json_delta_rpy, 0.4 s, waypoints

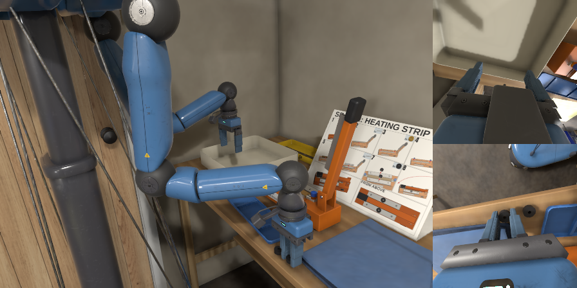R 290 -392 806, 0 0 -100, 7 100 0, 24. L 478 134 913, 0 0 -100, 0 -100 0, 94. Base. Camera -166 -844 1347, 48 81 -34, 84 -53 -8

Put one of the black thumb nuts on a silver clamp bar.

{"right": {"position": {"x": 43.3, "y": 66.0, "z": 86.7}, "rotation": {"roll": -0.1, "pitch": 0.1, "yaw": 17.9}, "grip": 0.16}, "left": {"position": {"x": 0.0, "y": 0.1, "z": 0.1}}, "base": {"forward": -0.1, "left": 0.0, "turn_left": 0.0}}
